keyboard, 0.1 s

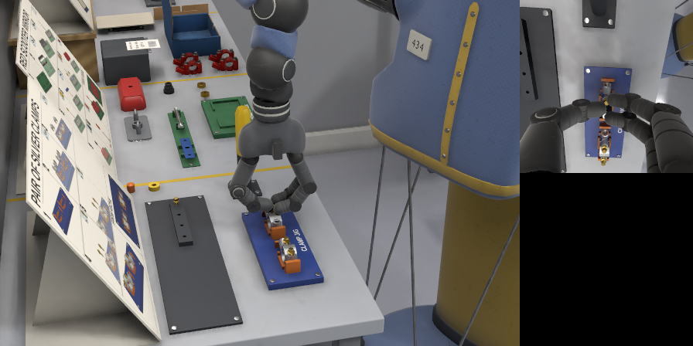R 9 764 1234, 0 100 0, 98 0 20, 0, tips 0 -12 158, 15 10 160, -15 8 159. Base. Camera 813, -1 49 87, 100 2 0

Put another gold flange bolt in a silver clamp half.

> z6 thumb 0 -2 0 index 0 2 0 middle 0 1 0
